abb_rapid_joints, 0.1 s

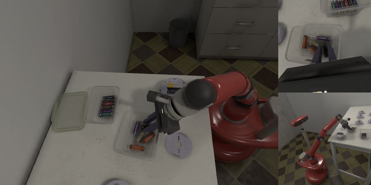R joints -38 32 7 27 -23 87 -153, 587 351 965, 61 11 -78, 17 -98 0, 19. Torso joints 193. Camera 550 576 1519, 12 -54 -83, -99 -11 -7
MoveAbsJ [-37.6,31.7,6.7,27.4,-22.8,87.0,-153.4], vmax, fine, tool0;
g_MoveTo 19.4;
Set_torso [192.9];

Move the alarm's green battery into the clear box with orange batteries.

MoveAbsJ [-37.4,30.8,6.8,29.3,-22.6,85.9,-153.2], vmax, fine, tool0;
g_MoveTo 27.8;
